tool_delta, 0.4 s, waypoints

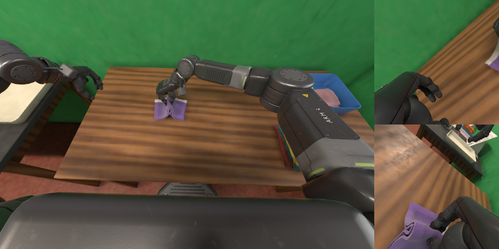R -96 500 414, 0 100 0, -100 0 8, 3, tips 14 30 124, 24 48 125, 6 48 125, -10 42 56, -22 41 51. L -357 378 367, 1 100 1, -13 1 -99, 37, tips 15 -21 124, 24 -73 125, 6 -73 125, -10 -40 66, -22 -39 59. Base. Camera 568, 0 86 50, 100 0 0

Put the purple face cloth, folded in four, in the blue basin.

R500497448500500502497t505539483i494483491m498484490r500500500l500500500 L500500500500500500500t500500500i500500500m500500500r500500500l500500500 B500500500
